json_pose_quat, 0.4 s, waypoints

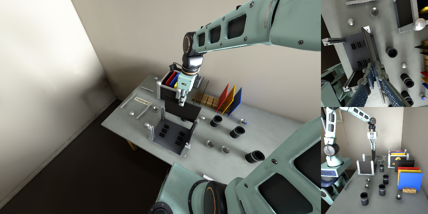R 363 242 273, -1 0 -100, 100 0 -1, 4. Base. Head 28 52. Camera -14 170 698, 54 29 -79, 47 -88 0
{"arm": {"position": [0.363, 0.242, 0.273], "rotation": [0.002, -0.707, -0.707, 0.003], "gripper": 0.004}, "base": [0.000, 0.000, 0.000], "head": [0.488, 0.908]}

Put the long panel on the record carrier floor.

{"arm": {"position": [0.362, 0.242, 0.197], "rotation": [0.001, -0.707, -0.707, 0.002], "gripper": 0.000}}
